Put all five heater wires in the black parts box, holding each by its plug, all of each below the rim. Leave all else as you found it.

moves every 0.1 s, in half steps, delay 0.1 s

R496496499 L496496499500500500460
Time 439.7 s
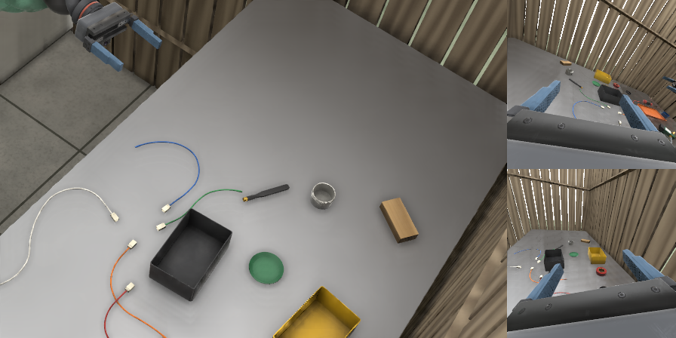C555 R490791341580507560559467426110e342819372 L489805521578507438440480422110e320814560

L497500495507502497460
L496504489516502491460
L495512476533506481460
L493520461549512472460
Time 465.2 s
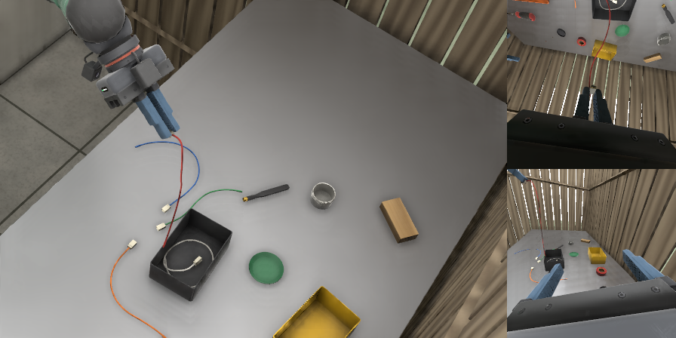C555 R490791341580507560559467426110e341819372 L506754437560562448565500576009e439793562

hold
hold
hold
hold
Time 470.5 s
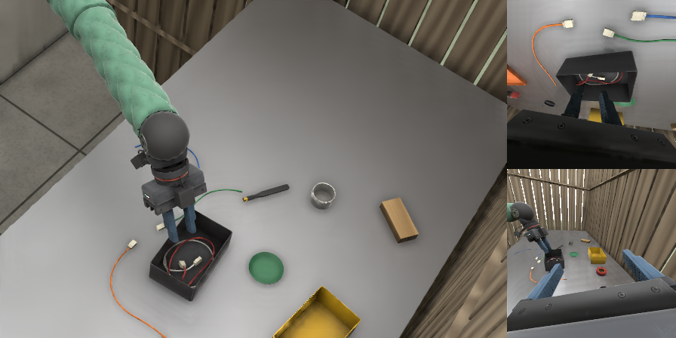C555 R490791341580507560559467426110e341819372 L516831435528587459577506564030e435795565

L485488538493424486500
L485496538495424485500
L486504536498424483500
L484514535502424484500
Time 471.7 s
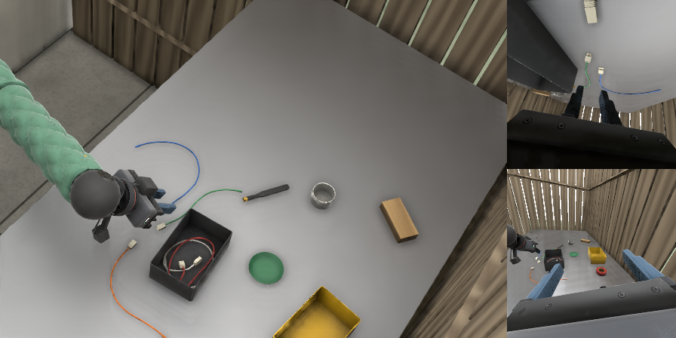C555 R490791341580507560559467426110e342819372 L508839457556567548435500576030e396828524

L493504504505482497500
hold
L498496500
hold
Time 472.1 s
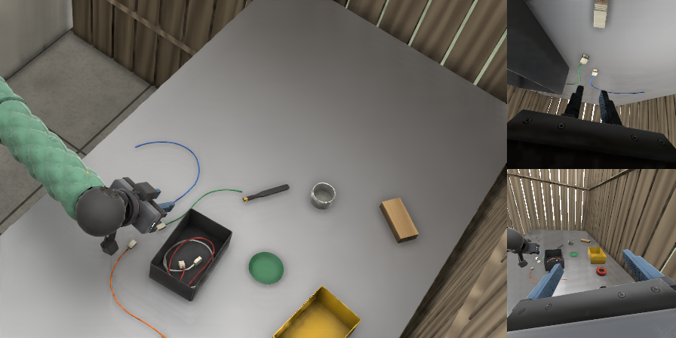C555 R490791341580507560559467426110e341819372 L507840458552565556427500568030e396829520

hold
L503510505
L508524510500498500500e509498498
L509536514e508498500
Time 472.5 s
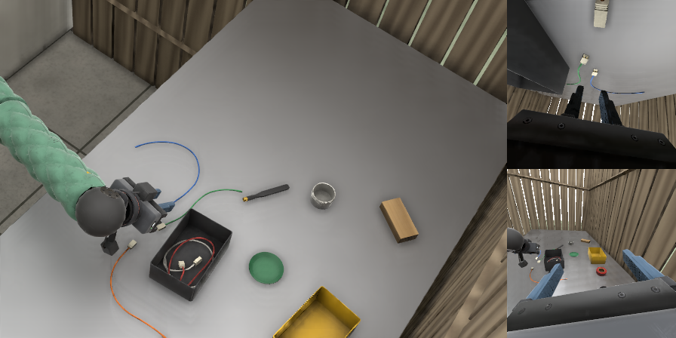C555 R490791341580507560559467426110e342819372 L507841459552565556427500568030e396829521

L509538514500498500500e505498497
L504532509e503500495
L501520502498500500470
hold
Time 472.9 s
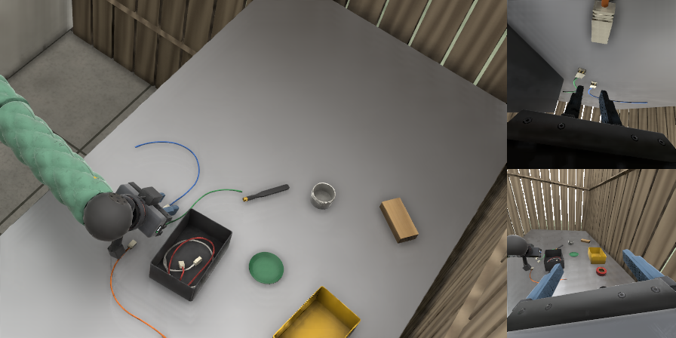C555 R490791341580507560559467426110e342819372 L509849461550565557426500567030e395828522

L498498501500500500500
hold
hold
hold
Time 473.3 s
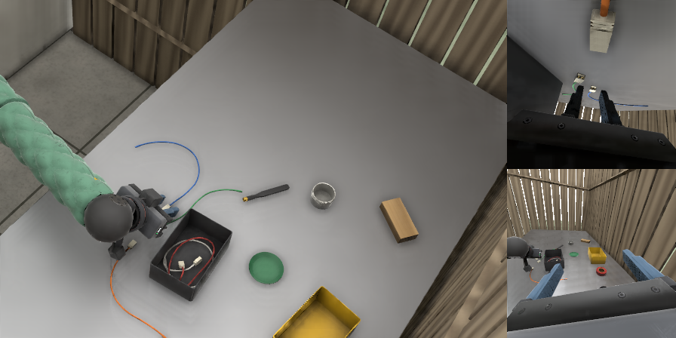C555 R490791341580507560559467426110e342819372 L510850461551565556426500567030e395829522

hold
hold
L496492499
L496470499
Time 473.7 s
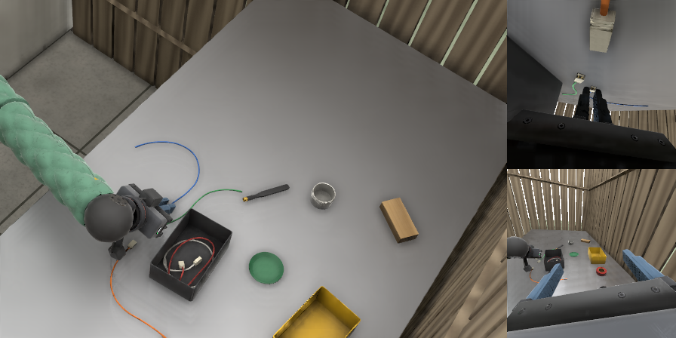C555 R490791341580507560559467426110e342819372 L510850461550565556426500567009e395829522

L498442500
L500404500500506500500
L501378496500516500500e515498487
L505362495500530498500e518494502
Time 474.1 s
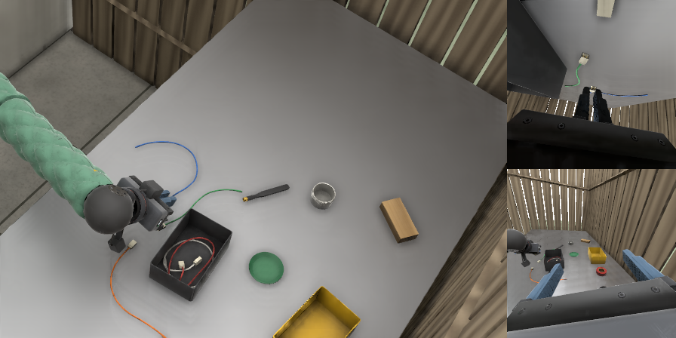C555 R490791341580507560559467426110e342819372 L510840461551566556427500568009e397828522

L508364494500544498500e530486531
L510368502503556497500e544472574
L508370508502566499500e547464597
L506376508500570498500e548456603
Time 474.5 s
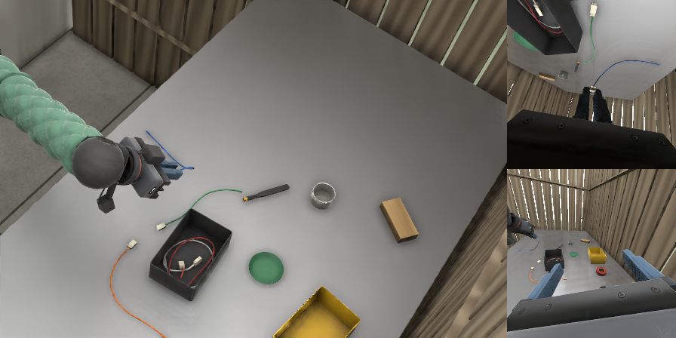C555 R490791341580507560559467426110e342819372 L512809461568564535454500589009e403823535

L502380499500570498500e551452598
L498382473501570496500e562448576
L496386446499570498500e574448554
L493402424499568498500
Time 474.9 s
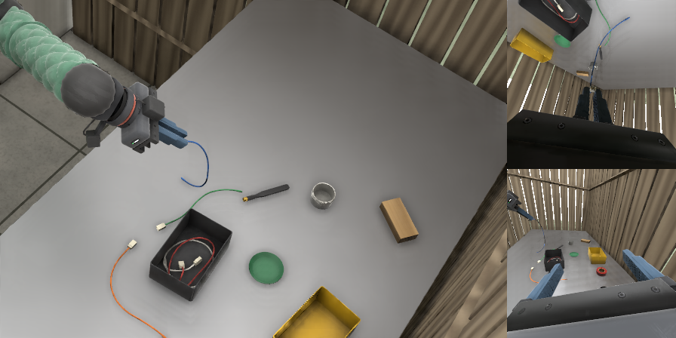C555 R490791342580507560559467426110e341819372 L513788460577563504496499600009e411816550

L488414417499570498500
L481434424499572498500
L474450436498570500500
L469466446498564500500
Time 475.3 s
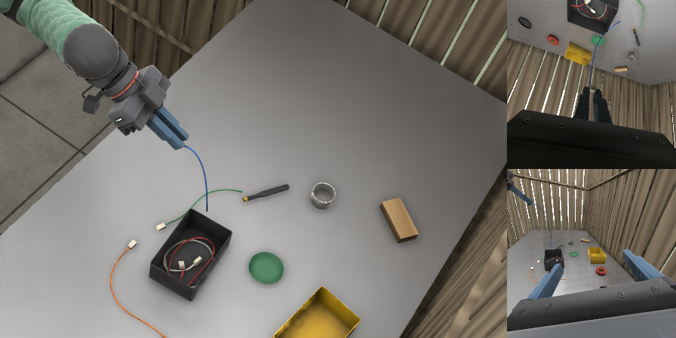C555 R491792341580507560559467426110e341819372 L510770443569562463548499588009e427803560

L469476450496556499500
L471486456496540499500
L479490466498526501500
L487496478
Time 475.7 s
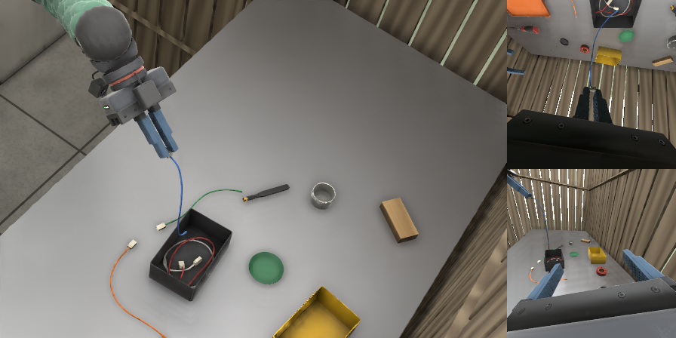C555 R490791342580507560559467426110e341819372 L505766435554561442574499568009e431797565

hold
hold
hold
hold
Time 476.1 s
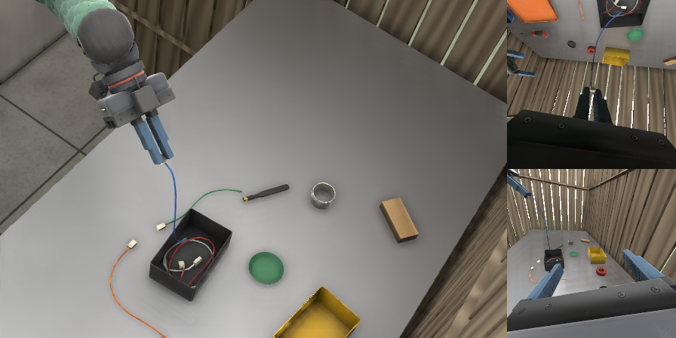C555 R490791341580507560559467426110e341819372 L504766432550561439577500564009e433797565

hold
hold
hold
hold
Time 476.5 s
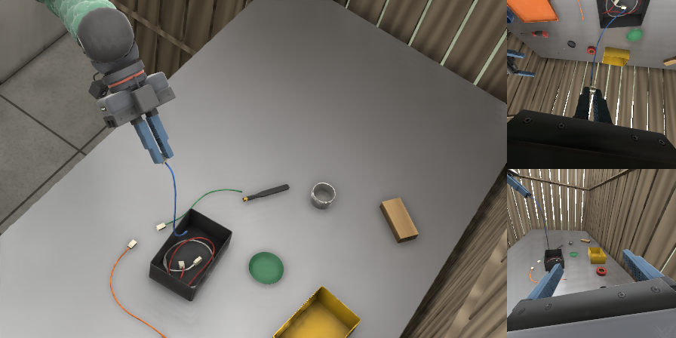C555 R490791341580507560559467426110e341819372 L504766432550561439577500564009e433797565

hold
hold
hold
hold
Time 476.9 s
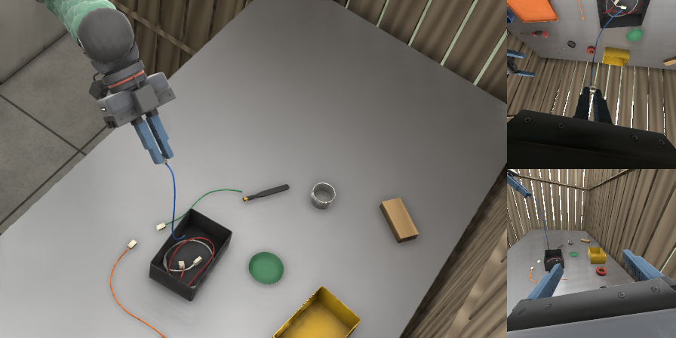C555 R490791341580507560559467426110e341819372 L504766432550561439577500564009e433797565

hold
hold
hold
hold
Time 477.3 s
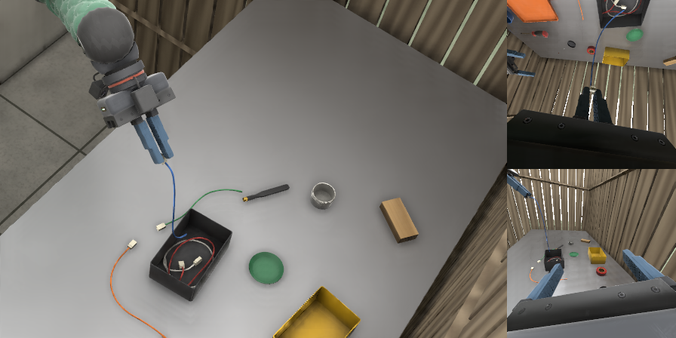C555 R490791341580507560559467426110e341819372 L504766432550561439577500564009e433797565

L499504506501494502500
L501516513501486504500
L503540523501476506500
L501564531499470506500
L493584531499476504500
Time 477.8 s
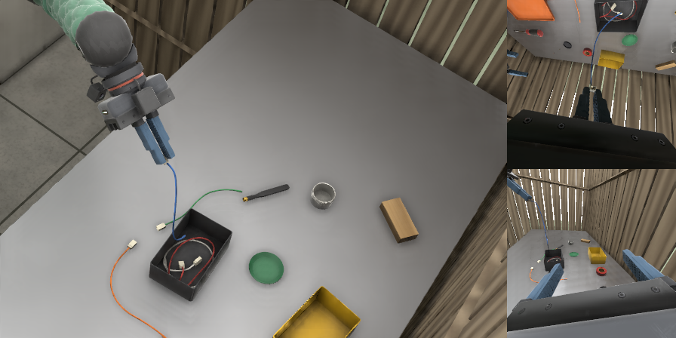C555 R490791341580507560559467426110e341819372 L505770435553563444571502570009e429799564

L488596526498488500500
L489606520502496499500
L494616515509496498500
L506618510515496499500
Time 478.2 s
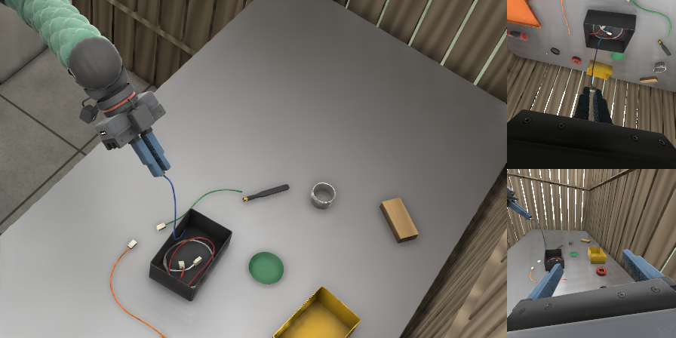C555 R490791341580507560559467426110e341819372 L504790440558564450563504578009e414806568

L517614506516496500500
L534604506518494500500
L545592508520492501500
L550570507520486501500
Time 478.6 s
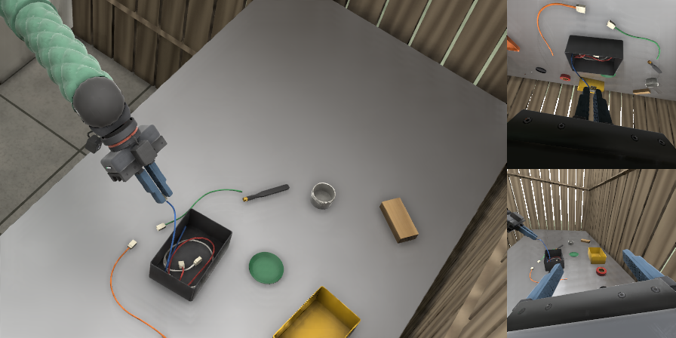C555 R490791341580507560559467426110e342819372 L508815442560569459560495580009e408809567

L546556505520480503500
L537538500519470508500
L525524498518462512500
L515514495517458514500
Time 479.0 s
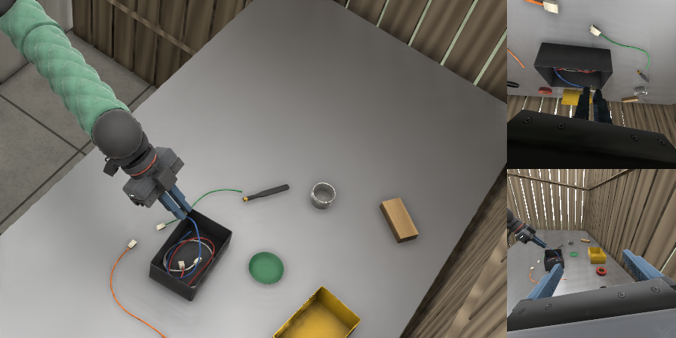C555 R490791341580507560559467426110e341819372 L519828443562576480547485587009e413814552

L511510496519456515500
L507516496519458517500
L506526493518462519500
L509550490514478520500
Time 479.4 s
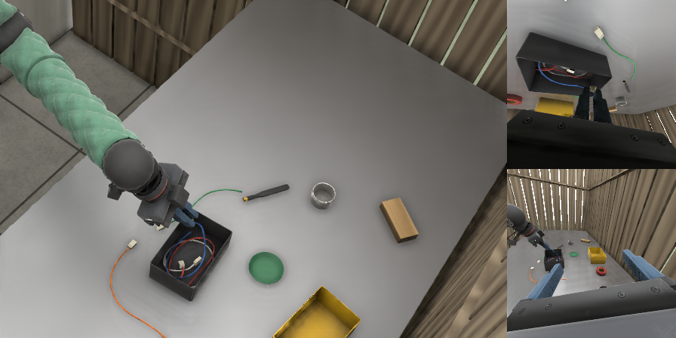C555 R490791341580507560559467426110e341819372 L521833442555583508522477595009e417819532

L513566487508492518500
L513564489503500513500
L507544489500504508500
L501520494
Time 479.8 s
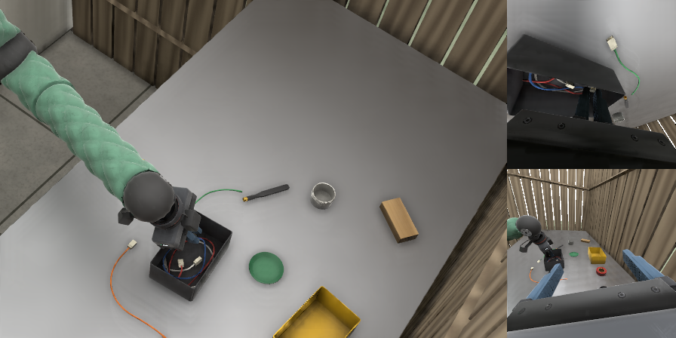C555 R491792341580507560559467426110e341819372 L524844440545588516518473595009e419819526

L499506498
hold
hold
L498496500500500500513
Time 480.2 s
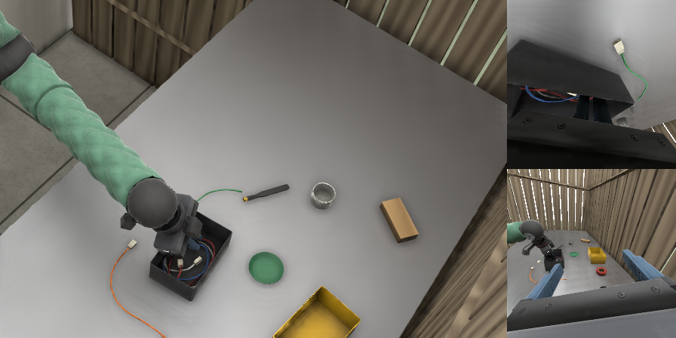C555 R490791341580507560559467426110e341819372 L525847439544589515520474594009e419820525

hold
hold
hold
L496492499
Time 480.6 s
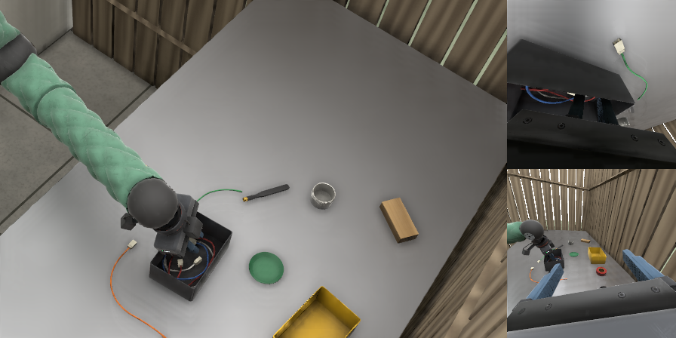C555 R490791341580507560559467426110e341819372 L525847439543589515520474594022e419820525

L492480498
L488464497500502500500
L479440493500506498500
L471426493499512498508
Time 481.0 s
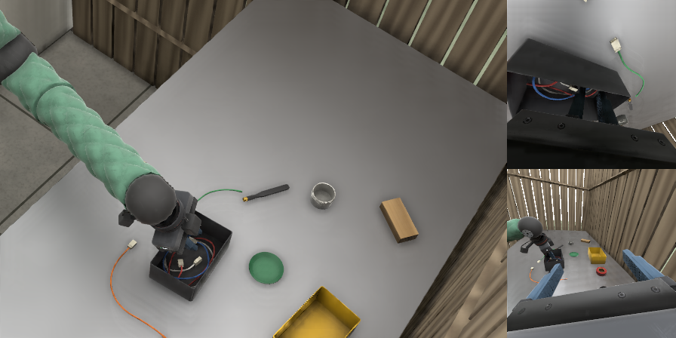C555 R490791341580507560559467426110e341819372 L523841439544589514522474594022e419819526

L463432493497528493500
L462452495494544490500e503484568
L461476499490560490500e495476600
L461492501486570489500e491466619
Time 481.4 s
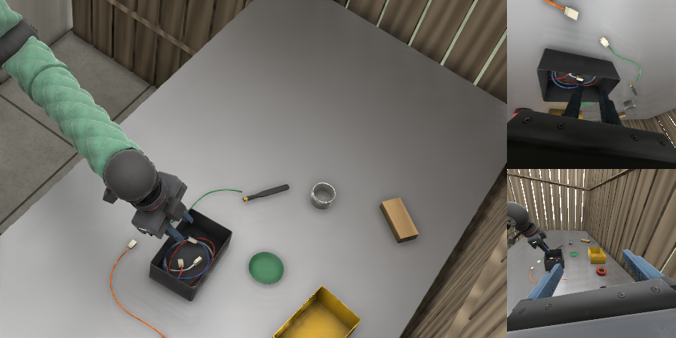C555 R490791341580507560559467426110e341819372 L516831437550587501541475588030e419818534

L458504503482576490500
L458508503479578491500
L459510501479580495500
L461512501478578499500
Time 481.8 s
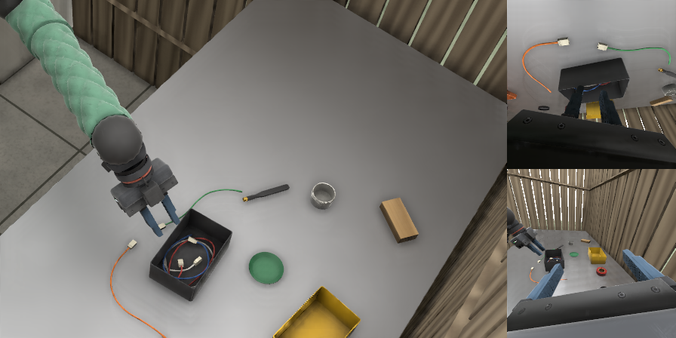C555 R490791342580507560559467426110e341819372 L508832438546581464579480557030e417809560

L463514502478576505500
L466514504480574508500e566406569
L468514505481570512500e565424538
L470516507482570514500e557446511
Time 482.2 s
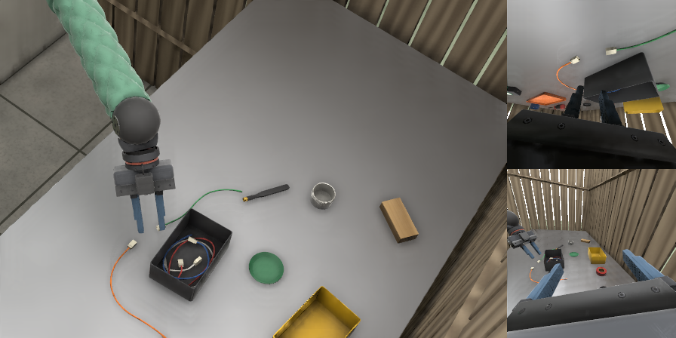C555 R490791341580507560559467426110e341819372 L501836438517575436599488511030e426790580

L472514506486568515500e547476484
L472510506488564516500
L475506502491554514500
L481504502493538511500
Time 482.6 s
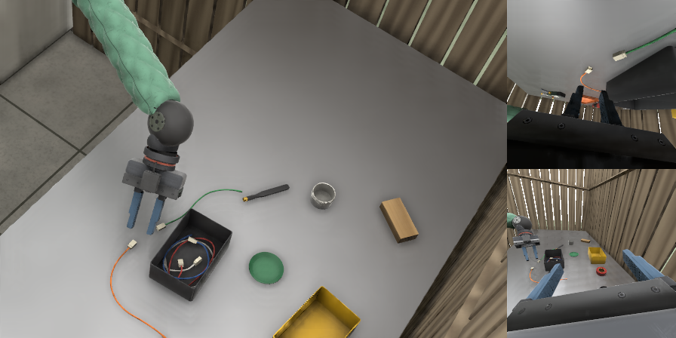C555 R490792341580507560559467426110e341819372 L495839439474568431593498463030e436783579

L487502503496524507500
L493500503
hold
hold
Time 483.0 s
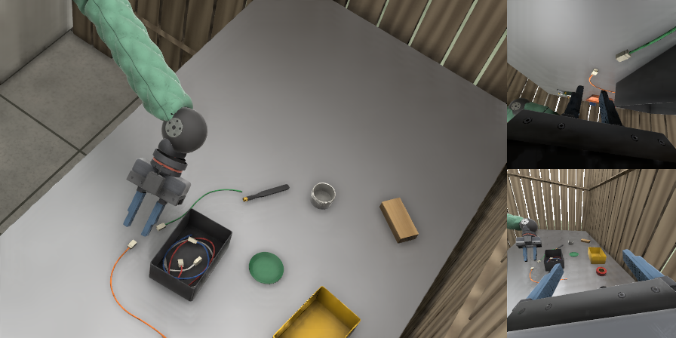C555 R490791341580507560559467426110e341819372 L494840439465565433589500454030e437784576

hold
L496510493505500497500
L491524488507502496500
L490536483507502496500
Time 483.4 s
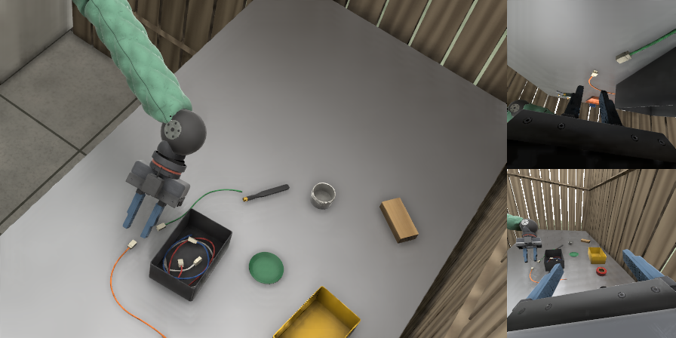C555 R490791341580507560559467426110e341819372 L493842438466567434589500454030e438785576

L489540485507502496500
L490534490507502496500
L495518497502502499470
L498506500
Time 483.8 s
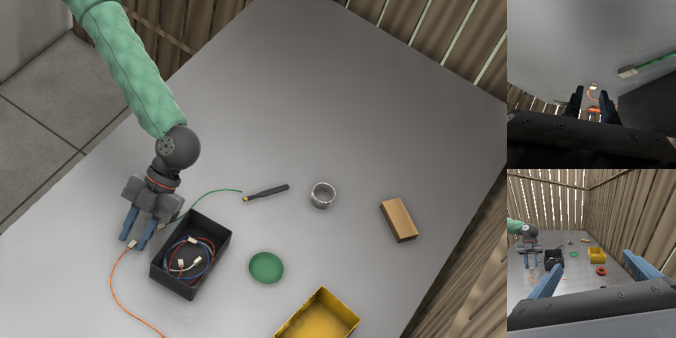C555 R490791341580507560559467426110e341819372 L492849436466571438588500452030e438787572

L498500501500500500500
hold
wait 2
L498494500
L498480500
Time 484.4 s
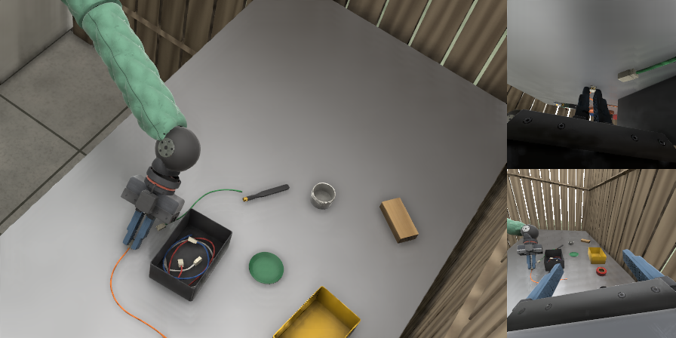C555 R490791341580507560559467426110e341819372 L492850436466571438588500452009e438788571

L498460500
L495434497500494500500
L491412494500488500500
L487398493498480500500
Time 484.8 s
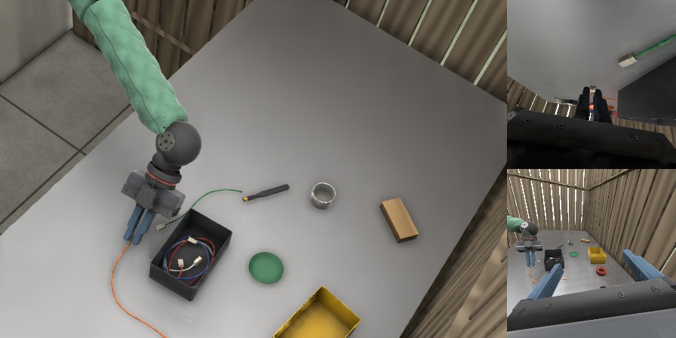C555 R490791341580507560559467426110e341819372 L492843436467571438588500453009e439785574

L487388495496472501500
L489382502493462503500
L497376514493456503500
L506370526494454501500
